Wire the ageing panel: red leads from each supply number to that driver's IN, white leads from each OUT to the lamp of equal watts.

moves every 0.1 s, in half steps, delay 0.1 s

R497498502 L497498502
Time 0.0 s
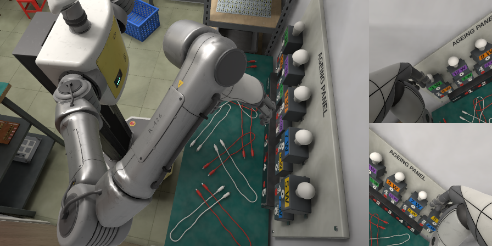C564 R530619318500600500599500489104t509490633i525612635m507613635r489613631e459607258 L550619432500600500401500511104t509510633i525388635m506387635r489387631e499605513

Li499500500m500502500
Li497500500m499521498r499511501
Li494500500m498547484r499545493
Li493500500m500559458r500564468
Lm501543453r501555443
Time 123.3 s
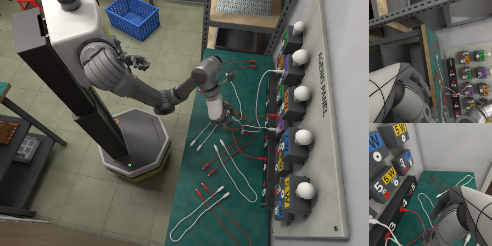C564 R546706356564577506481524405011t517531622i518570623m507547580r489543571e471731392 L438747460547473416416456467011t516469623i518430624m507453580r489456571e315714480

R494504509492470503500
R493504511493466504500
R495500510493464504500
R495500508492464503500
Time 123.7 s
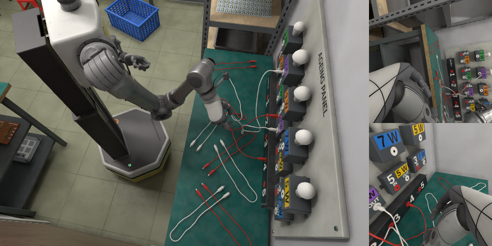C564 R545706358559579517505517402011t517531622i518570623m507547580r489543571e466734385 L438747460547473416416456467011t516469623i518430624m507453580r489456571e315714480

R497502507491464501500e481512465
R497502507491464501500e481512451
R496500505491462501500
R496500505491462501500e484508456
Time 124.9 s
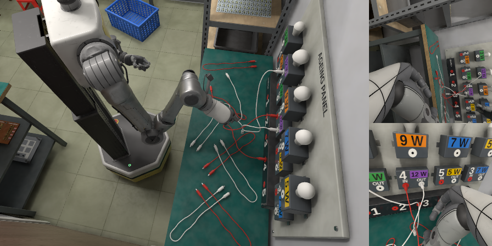C564 R543708364533587536575499434011t517531622i518570623m507547580r489543571e458737357 L438747460547473416416456467011t516469623i518430624m507453580r489456571e315714480

R499502510492464503500
R497502511492464503500
R495500510491464501500
R496500509492464498500
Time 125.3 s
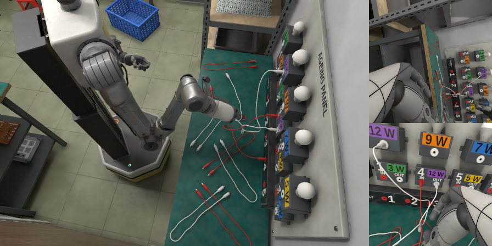C564 R542709367519591537592497461011t517531622i518570623m507547580r489543571e458735346 L438747460547473416416456467011t516469623i518430624m507453580r489456571e315714480

R501502509493464500500
R501502509491464501500
R496500509489464502500
R495500510491464501500
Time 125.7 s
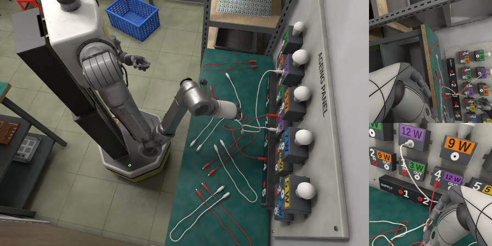C564 R542710369509594534599495488011t517531622i518570623m507547580r489543571e459733339 L438747460547473416416456467011t516469623i518430624m507453580r489456571e315714480

R495500510491464501500e510482459
R497500511491464501500e508470436
R499502510491464501500e509466435
R505510509492468503500
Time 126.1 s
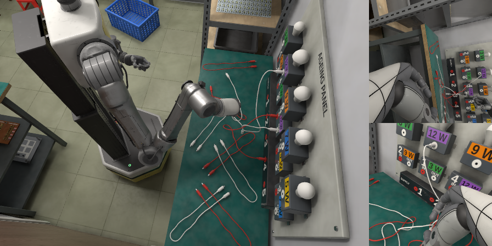C564 R541711371499596528599496516011t517531622i518570623m507547580r489543571e461727327 L438747460547473416416456467011t516469623i518430624m507453580r489456571e315714480

R514520508494472501500
R527532509496478500500
R536542506496482500500
R541546505497486499500
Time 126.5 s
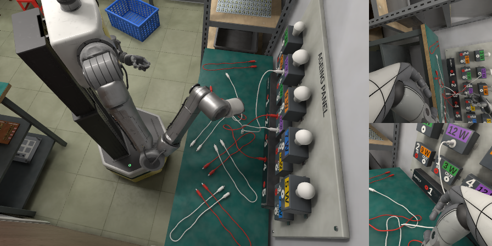C564 R547718372493597523594499534011t517531622i518570623m507547580r489543571e464724324 L438747460547473416416456467011t516469623i518430624m507453580r489456571e315714480

R543548504496486498500
R540548504496486498500
R537542503497488499500
R528530504497492499500
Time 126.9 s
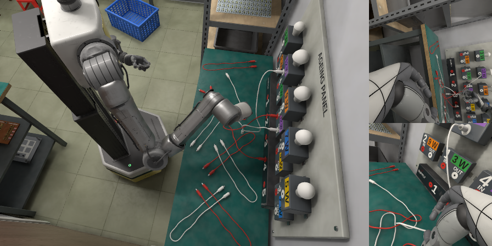C564 R556729373490598520590500544011t517531622i518570623m507547580r489543571e467723325 L438747460547473416416456467011t516469623i518430624m507453580r489456571e315714480

R517518501
R506508501499498498500
hold
hold
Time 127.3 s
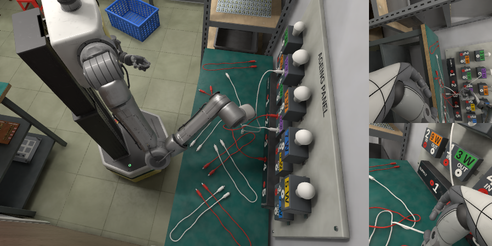C564 R558732373490598519589500546011t517531622i518570623m507547580r489543571e469723326 L438747460547473416416456467011t516469623i518430624m507453580r489456571e315714480

hold
hold
hold
R497498502
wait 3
R498504501
R497512502
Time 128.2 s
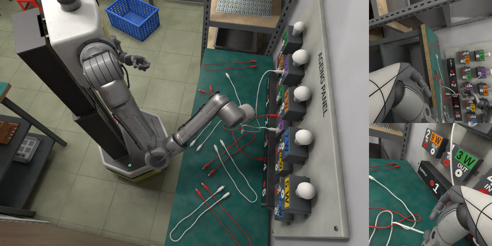C564 R558732373490598519589500546011t517531622i518570623m507547580r489543571e468723326 L438747460547473416416456467011t516469623i518430624m507453580r489456571e315714480

R496522505
R495528508
R495530508
R494530506
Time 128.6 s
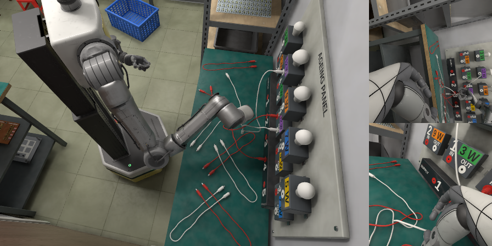C564 R558737374490598519589500546011t517531622i518570623m507547580r489543571e466725327 L438747460547473416416456467011t516469623i518430624m507453580r489456571e315714480

R494524506
R496516505
R497508502
hold
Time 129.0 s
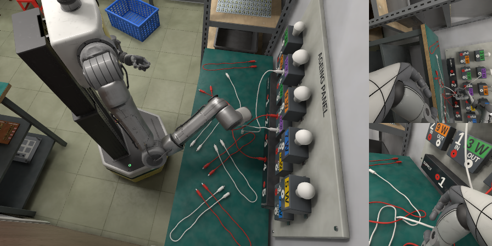C564 R557742375490598519589500546011t517531622i518570623m507547580r489543571e464727328 L438747460547473416416456467011t516469623i518430624m507453580r489456571e315714480

hold
Rt500501500
Rt500504500i500496500
hold
Rt501504500
Rt501504500i501496500
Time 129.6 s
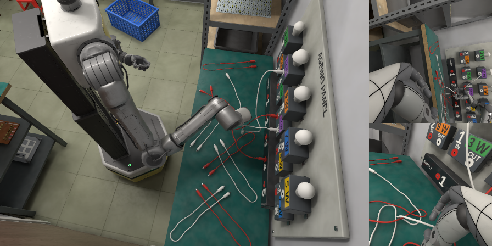C564 R557742375490598519589500546007t517535622i518567623m507547580r489543571e464727328 L438747460547473416416456467011t516469623i518430624m507453580r489456571e315714480

Rt501504500i501496500
Rt501504500i501496500
Rt501504500i500496500
Rt501504500i500496500
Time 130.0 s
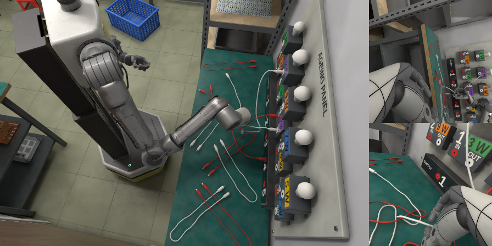C564 R557742375490598519589500546000t518539622i519563623m507547580r489543571e464727328 L438747460547473416416456467011t516469623i518430624m507453580r489456571e315714480

Rt501504500i500496500
Rt500504500i500495500
Rt501504500
Rt501505500i501495500
Rt501506500i501494499
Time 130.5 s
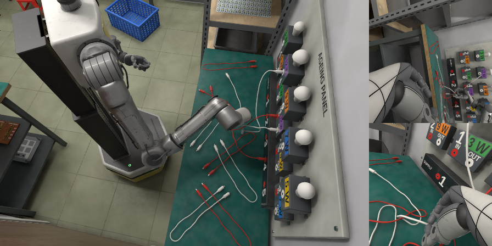C564 R557742375490598519589500546000t518543623i519559625m507547580r489543571e464727328 L438747460547473416416456467011t516469623i518430624m507453580r489456571e315714480

Rt501506499
Rt501505498i501495497
Rt501510496i501490495m500500498r500501498
Rt502513494i503487493m500500496r500500497
Rt502514494i503487493r500500497
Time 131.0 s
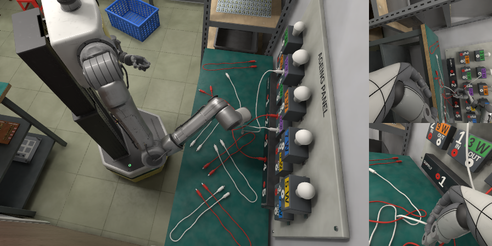C564 R557742375490598519589500546000t518544624i519558625m507547579r489543571e464727328 L438747460547473416416456467011t516469623i518430624m507453580r489456571e315714480

Rt502513494m500500497r500500497
Rt501511495m500500497r500500497
Rt501511495m500500497r500500497
Rt501511495m500500497r500501497
